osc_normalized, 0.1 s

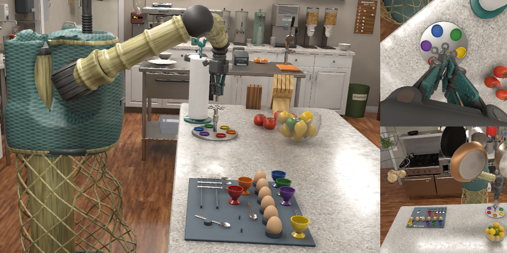R 577 277 212, 0 -1 -100, 64 77 -1, 6. Base. Camera 751 -1897 665, -13 95 -28, 99 15 4

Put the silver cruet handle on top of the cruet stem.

[-0.002, 0.000, -0.006, 0.000, 0.000, 0.000, 1.00, 0.000, 0.000, 0.000]
